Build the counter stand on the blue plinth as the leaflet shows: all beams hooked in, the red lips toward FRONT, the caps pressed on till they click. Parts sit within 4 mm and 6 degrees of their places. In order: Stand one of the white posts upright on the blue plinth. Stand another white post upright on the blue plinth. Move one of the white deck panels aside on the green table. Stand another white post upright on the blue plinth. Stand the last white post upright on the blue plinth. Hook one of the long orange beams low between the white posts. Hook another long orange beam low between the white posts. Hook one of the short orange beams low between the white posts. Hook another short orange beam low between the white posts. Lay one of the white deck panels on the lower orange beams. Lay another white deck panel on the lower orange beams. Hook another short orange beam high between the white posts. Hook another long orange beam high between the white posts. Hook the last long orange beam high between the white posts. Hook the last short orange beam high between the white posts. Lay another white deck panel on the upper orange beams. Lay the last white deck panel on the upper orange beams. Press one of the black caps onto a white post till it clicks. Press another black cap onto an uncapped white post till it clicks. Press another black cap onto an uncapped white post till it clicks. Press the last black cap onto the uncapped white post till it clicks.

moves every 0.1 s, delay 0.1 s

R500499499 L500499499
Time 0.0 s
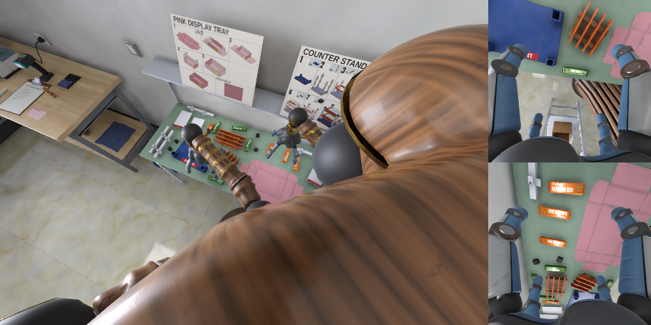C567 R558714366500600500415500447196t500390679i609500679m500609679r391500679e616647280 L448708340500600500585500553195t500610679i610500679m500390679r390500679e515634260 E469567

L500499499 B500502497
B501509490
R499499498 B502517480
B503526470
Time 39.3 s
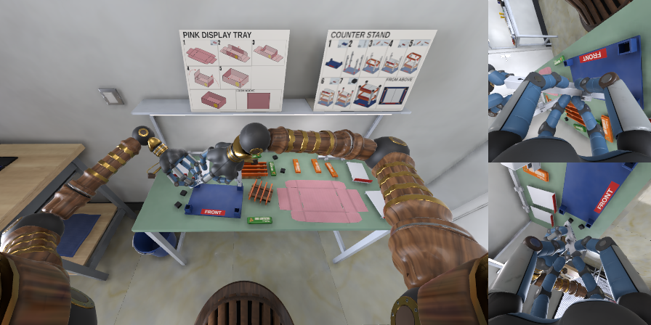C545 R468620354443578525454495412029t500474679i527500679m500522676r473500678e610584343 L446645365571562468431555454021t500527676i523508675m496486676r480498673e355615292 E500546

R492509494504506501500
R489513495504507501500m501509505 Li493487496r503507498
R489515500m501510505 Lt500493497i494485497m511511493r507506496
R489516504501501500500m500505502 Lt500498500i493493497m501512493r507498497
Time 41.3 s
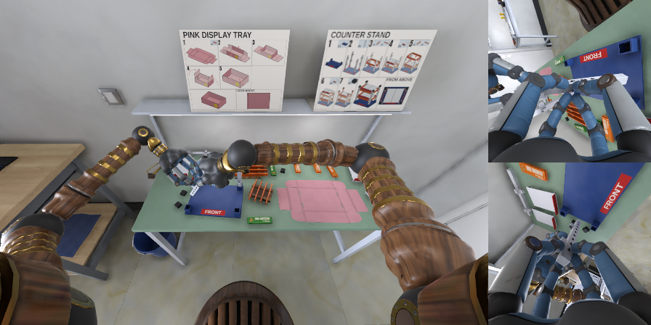C545 R460630356444576532447498415020t500473679i518500680m500512679r479500679e601591345 L446645364571562468431555454011t500520674i522506674m495489675r483501672e355615292 E500546

Ri498500499m500498500
Rt500509496i487501493m500490493r512500494
Rt500516492i477501486m500480486r522500487
Rt500521488i470501480m500473479r529499481
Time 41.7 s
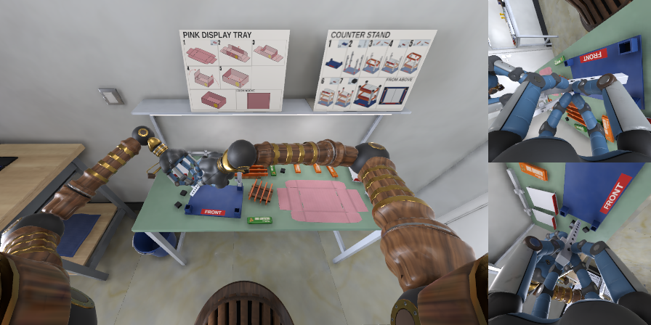C545 R460630356444577532447498415016t500474679i517500679m500509679r481500678e601591345 L446645364571562468431555454012t500520674i522506674m495489675r483501672e355615292 E500546

Rt500520489i472500481r528499482
Ri472500482m500474481r527499483
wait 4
R502498498
hold
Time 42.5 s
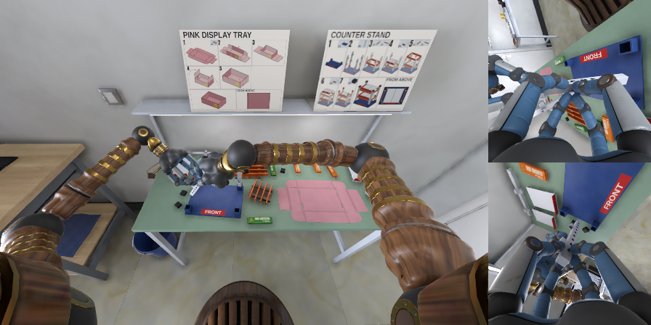C545 R460630356445577532448498415014t500475678i516500678m500509678r482500678e601591345 L446645364571562468431555454012t500520674i522506675m495489675r483501672e355615292 E500546

hold
Lm505509494
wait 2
Li494496497m504508495
Lt500504502i498496499m504500498r496499502
Lt500509504i506496502m504486502r489499505
Lt500512505i510496504m504480504r485500507
Li510496504m503479504
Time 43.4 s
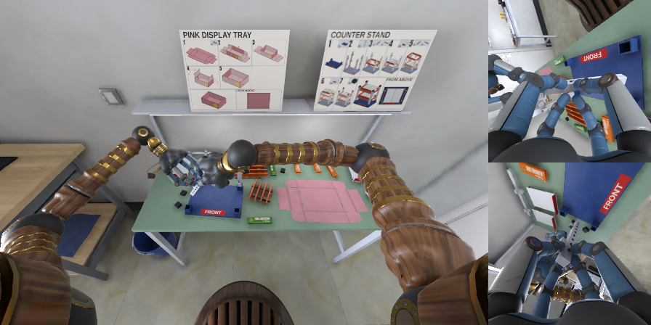C545 R460629356445577532447498415014t500475678i515500678m500509678r482500678e601591345 L446645364571562468431555454031t500529677i527502676m499478676r473500676e355615292 E500546

Li506497503m501489503
L498497500m501496501
L490489504
L482483509t500496500i496500500m500504500r504500500
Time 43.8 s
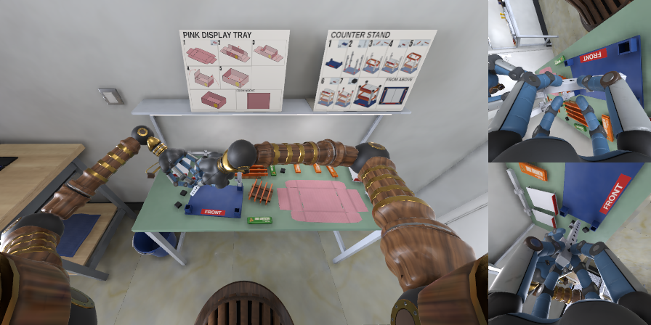C545 R460630356445577532447498415014t500475678i515500678m500509678r482500678e601591345 L444643365571562468431555454047t500533679i533500679m500467679r467500679e355614292 E500546

Ri473499483r527498483 L479484513500499503500t500490500i490500500m500510500r510500500
R505497498500499498500 L480493518501496509500t500488500i487500500m500513500r513500500e495476511
R515493495499495491500 L487511526503490518500t500497499i495500498m500505498r505500498e496472514
R527488491498490483500 L494528533505486525500t500499499i497500499m500502499r502500499e500473518
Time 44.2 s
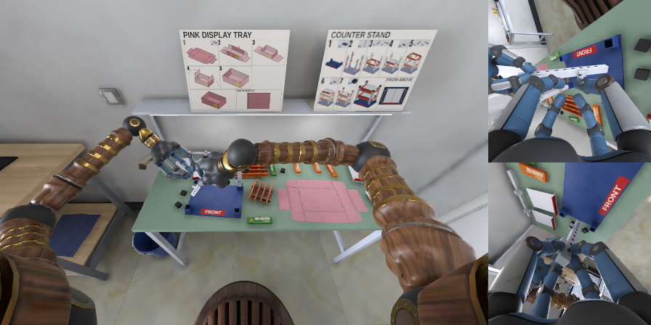C545 R463629355448580530450501413014t500475678i515500678m500509678r482500678e602587346 L435642374564572474427546449026t500523679i523500679m500477679r478500679e352605296 E500546

R537483488495485477500 L499536535507483528500t500499499i498500499m500502499r502500499e504477520
R543481486493482473500 L500539536508481527500t500493498i491500497m500509497r509500497e507481521
R544481485491480472500 L499540536510480526500t500489496i485500493m500515493r515500493
R541484485490480474500 L499537534511480523500t500489494i483500491m500516491r516500491
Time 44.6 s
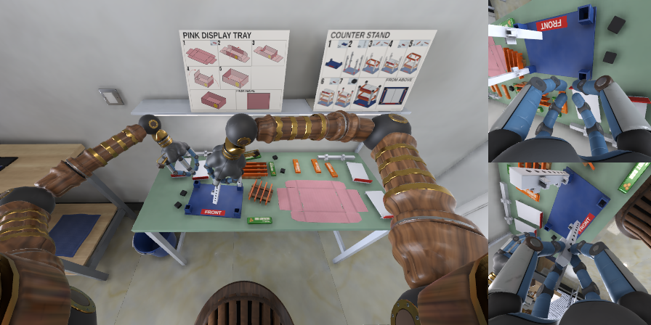C545 R481623349476596513476507403014t500475678i515500678m500508678r482500678e601563348 L433660391535594495430522433013t500517676i515500676m500485675r485500675e355596305 E500546

R534490488490484480500 L500530527510484518500t500502502i505500503m500496503r495500503
R525496491492488485500 L501521519508489513500t500505503i506500504m500495504r494499504
R513499495 L501510509506494507500t500507504i509500505m500491505r491499505
Lt500501501i500500501m500499501r499500501
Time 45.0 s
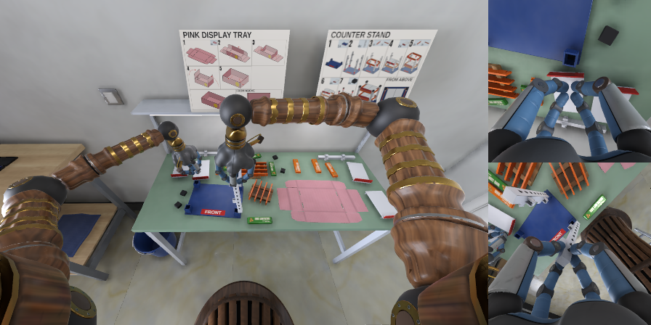C546 R493620345496600501494500400014t500475678i515500678m500508678r482500678e599556348 L431670401515598509438517423017t500519678i517500677m500483677r483500677e359595310 E500546

R501499498 Lt500501501i502500502m500498502r498500502
R501499498500500499500 Li501500501m500499501r499500501
R502499498500501500500t500520488i473498482m501475482e501499500
R502500496503503503500e510498497
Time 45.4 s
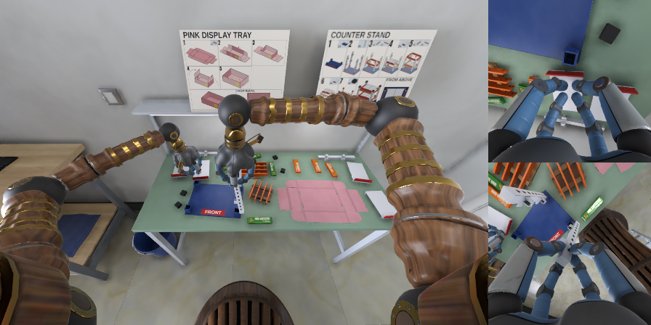C545 R493621345497600500494500400014t500475678i515500678m500509678r482500678e599556348 L432671401515598510438518423020t500520679i519500679m500481679r481500679e359596310 E500546

R503501493507505506500e514502495
R503501492508506508500e516507494
R503499493506505507500e516504494
R502500495503502504500
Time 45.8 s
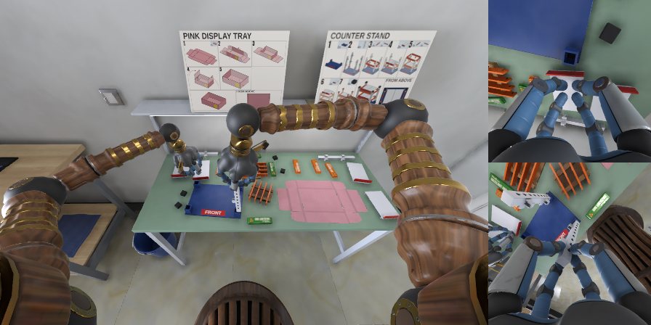C545 R493622343488599511485509401014t500475678i515500678m500509678r482500678e605557346 L431671401515598511438518423020t500520679i519500679m500480679r481500679e358596310 E500546

hold
hold
hold
hold
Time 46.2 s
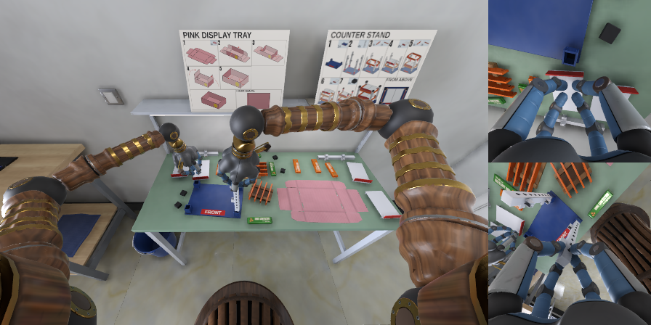C545 R493621343487598511485509402014t500475678i515500678m500509678r482500678e606557346 L432670401515598510438518423020t500520679i519500679m500480679r481500679e358596310 E500546

hold
R501500499
R501500499
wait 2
R501500499 L501502496493500500500
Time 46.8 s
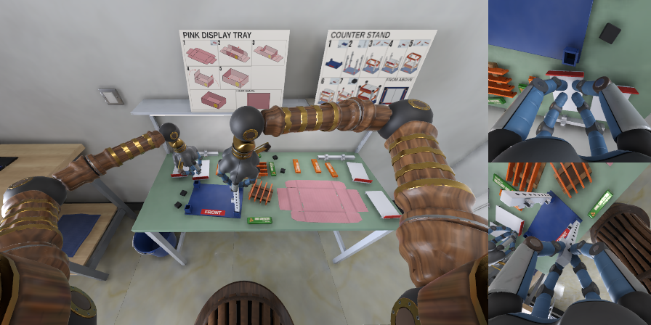C545 R493622343487598511485509402014t500475678i515500678m500509678r482500678e606557346 L432670401515598510438518423020t500520679i519500679m500480679r481500679e358596310 E500546

R501501499501501501500 L501506493487500500500
R501502499 L503506494486500500500e517496520
R501502499 L502506495488500501500
R501502498 L502509496493500501500
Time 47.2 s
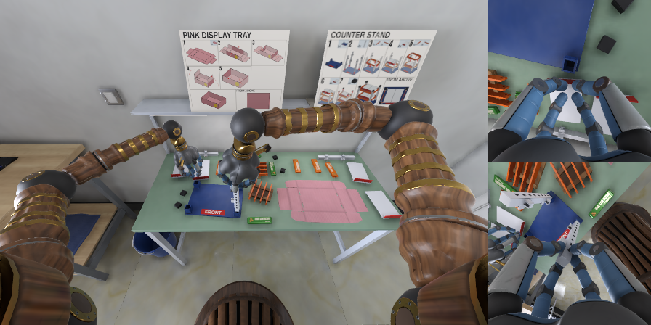C545 R493623343486598512484510402014t500475678i515500678m500509678r482500678e606558346 L432673398515598492439503421020t500520679i519500679m500480679r481500679e364594316 E500546

R501503498 L501514497
R500504498 L500516498
R500505499 L501515499t500497500i497500500m500503500r503500500
R501506499 L501510499t500495500i494500500m500505500r505500500
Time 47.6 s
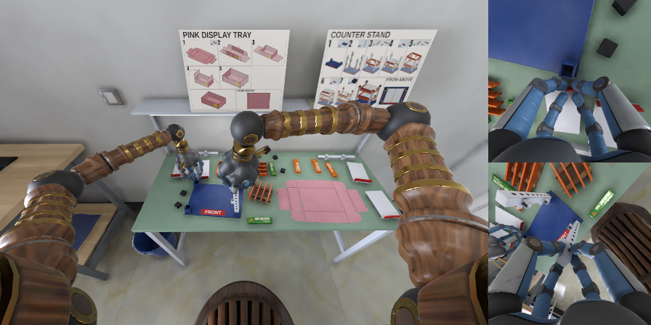C545 R493625343486598512484510402014t500475678i515500678m500509678r482500678e606559346 L432680397515598489438501421019t500519679i519500679m500481679r481500679e366598317 E500546

R502506499 Lt500495500m500505500
R502503499 Lt500501500i499500499m500506500r504500501
R501500499 Lm500506500r504500501
Lm500504499r499500500
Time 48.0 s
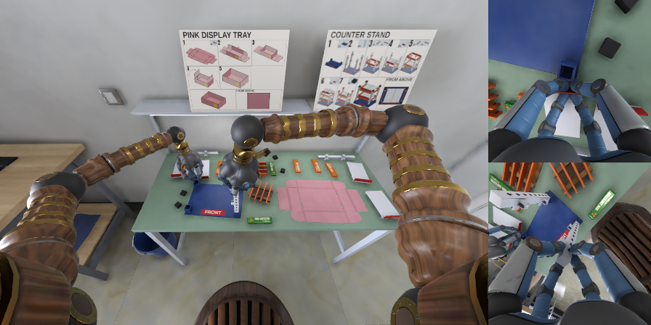C545 R493627343486598512484510402014t500475678i515500678m500509678r482500678e606560346 L432681398515598490439501421012t500518679i517501679m500486680r487500679e366599317 E500546

Lt500493497i490499496m500506496r504500497
R501499499 Lt500488495i483499492m500511492r510500493
L501499499t500485493i479499489m500516489r516500490
R501502499 Lt500488494i483499490m501517489r516501490
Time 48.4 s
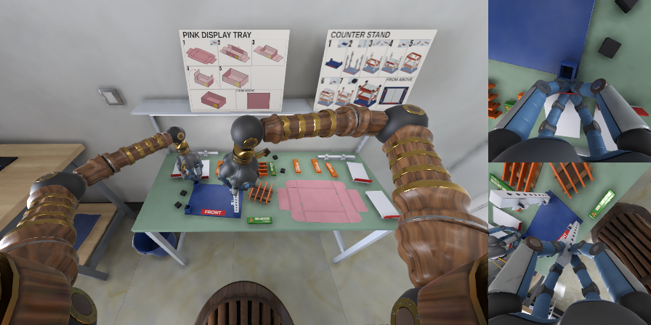C545 R493627343486598512484510402014t500475678i515500678m500509678r482500678e606560346 L432681397515598490439501421007t500514678i513501678m499488678r488499678e366599317 E500546

R501508498 Lt500490494
R501513498i473497482r527498484
R501514499 Li485498491r516502490
R501509499
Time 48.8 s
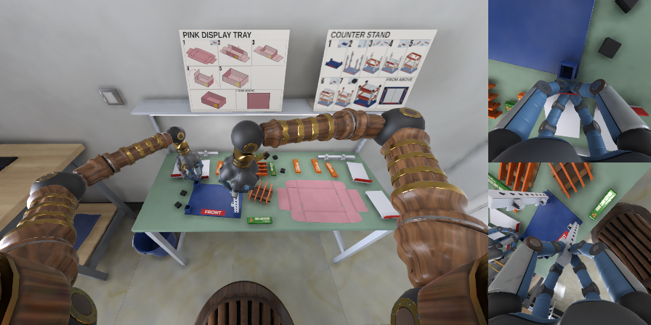C545 R493632343486598512484510402014t500475678i515500678m500509678r482500678e606564346 L432681397515598490439501421006t500513678i512501678m499488678r488499677e366599317 E500546

hold
R502500498
hold
R501499499
